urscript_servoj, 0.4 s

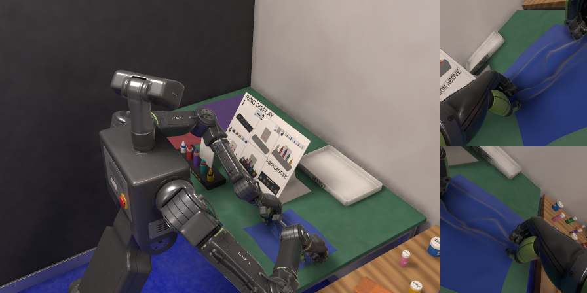R joints 35 50 -60 103 -153 53 -127, 493 -220 16, 2 6 -100, 100 9 3, 19, tips 16 30 125, 21 63 125, 4 64 125, -12 64 122, -28 65 109. L joints 73 12 -113 93 29 -69 101, 477 -13 15, 3 2 -100, -100 6 -3, 15, tips 16 -33 124, 21 -63 126, 4 -62 125, -12 -63 122, -28 -65 109. Torso joints 475. Base. Camera -348 -1101 1347, 39 70 -59, 88 -48 1
servoj([0.6086, 0.8741, -1.0512, 1.7936, -2.6770, 0.9188, -2.2126]) # right
rq_move(205) # right
set_thumb([0.016, 0.030, 0.125]) # right
set_index([0.021, 0.063, 0.125]) # right
set_middle([0.004, 0.064, 0.125]) # right
set_ring([-0.012, 0.064, 0.122]) # right
set_little([-0.028, 0.065, 0.109]) # right
servoj([1.2789, 0.2173, -1.9654, 1.6223, 0.4997, -1.2008, 1.7634]) # left
rq_move(216) # left
set_thumb([0.016, -0.033, 0.124]) # left
set_index([0.021, -0.063, 0.126]) # left
set_middle([0.004, -0.062, 0.125]) # left
set_ring([-0.012, -0.063, 0.122]) # left
set_little([-0.028, -0.065, 0.109]) # left
set_torso([0.475])
set_base([0.000, 0.000, 0.0000])

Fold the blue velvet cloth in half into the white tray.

servoj([0.6100, 0.8697, -1.0524, 1.7846, -2.6758, 0.9152, -2.2150]) # right
rq_move(212) # right
set_thumb([0.016, 0.031, 0.124]) # right
set_index([0.021, 0.062, 0.125]) # right
set_middle([0.004, 0.062, 0.125]) # right
set_ring([-0.012, 0.063, 0.122]) # right
servoj([1.2776, 0.2166, -1.9642, 1.6092, 0.5027, -1.1904, 1.7557]) # left
rq_move(213) # left
set_thumb([0.016, -0.032, 0.124]) # left
set_ring([-0.012, -0.062, 0.121]) # left
set_base([0.000, 0.000, -0.0003])
